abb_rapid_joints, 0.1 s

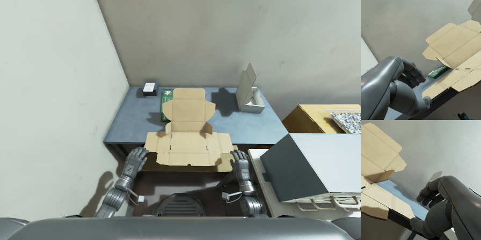R joints -37 11 3 108 16 20 -4, 328 -279 41, 81 -2 -59, 59 -1 81, 33, tips 15 23 124, 21 71 125, 4 72 125, -12 72 122, -27 75 109. L joints -33 18 -6 107 -8 19 18, 337 188 41, 77 -24 -60, -56 19 -80, 30, tips 15 -25 124, 21 -70 125, 4 -71 125, -13 -72 122, -27 -74 109. Torso joints 396. Base. Head 0 50. Camera 63 0 664, 65 0 -76, 0 -100 0
T_ROB_R: MoveAbsJ [-37.2,10.8,3.3,107.9,15.8,19.8,-4.3], vmax, fine, tool0;
T_ROB_R: g_MoveTo 33.4;
T_ROB_R: Set_thumb [15.0,23.0,123.8];
T_ROB_R: Set_index [20.9,71.0,124.8];
T_ROB_R: Set_middle [4.0,71.7,125.0];
T_ROB_R: Set_ring [-12.5,72.3,121.8];
T_ROB_R: Set_little [-27.0,74.5,109.1];
T_ROB_L: MoveAbsJ [-32.5,18.3,-6.5,107.1,-7.5,19.1,18.3], vmax, fine, tool0;
T_ROB_L: g_MoveTo 30.3;
T_ROB_L: Set_thumb [15.2,-25.5,123.9];
T_ROB_L: Set_index [21.1,-70.2,125.0];
T_ROB_L: Set_middle [3.8,-71.5,125.0];
T_ROB_L: Set_ring [-12.8,-72.2,121.8];
T_ROB_L: Set_little [-27.3,-74.3,109.0];
Set_torso [396.3];
Set_base [0.0,0.0,0.0];
Set_head [0.0,50.0];

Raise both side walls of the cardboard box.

T_ROB_R: MoveAbsJ [-36.3,11.9,1.4,98.7,14.8,35.3,-2.7], vmax, fine, tool0;
T_ROB_R: g_MoveTo 33.8;
T_ROB_R: Set_thumb [15.1,23.0,123.8];
T_ROB_R: Set_index [20.9,70.7,124.7];
T_ROB_R: Set_middle [4.0,70.8,125.1];
T_ROB_R: Set_ring [-12.5,71.8,121.8];
T_ROB_R: Set_little [-27.0,73.6,109.0];
T_ROB_L: MoveAbsJ [-33.1,10.4,-3.3,98.7,-7.6,33.6,13.6], vmax, fine, tool0;
T_ROB_L: g_MoveTo 29.2;
T_ROB_L: Set_thumb [15.1,-24.8,123.8];
T_ROB_L: Set_index [21.1,-70.8,124.9];
T_ROB_L: Set_middle [3.9,-70.1,125.0];
T_ROB_L: Set_ring [-12.9,-72.1,121.8];
T_ROB_L: Set_little [-27.5,-73.9,109.0];
Set_base [0.0,0.1,0.0];
